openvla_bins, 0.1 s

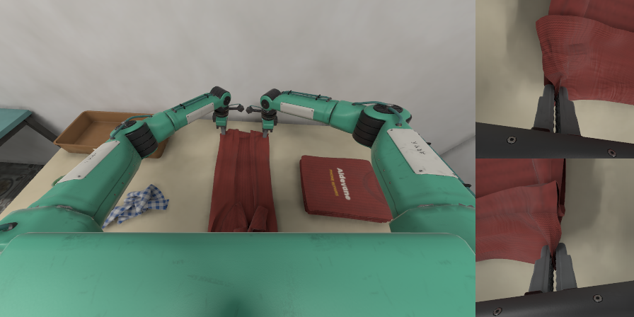R 142 -126 833, 1 57 82, 5 -82 57, 5. L -75 -144 849, 0 57 82, -5 82 -57, 4. Base. Head 0 55. Camera 1486, 0 -57 -82

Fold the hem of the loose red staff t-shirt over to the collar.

127 130 121 133 127 127 0 128 129 121 133 128 127 4 128 128 128 128 128
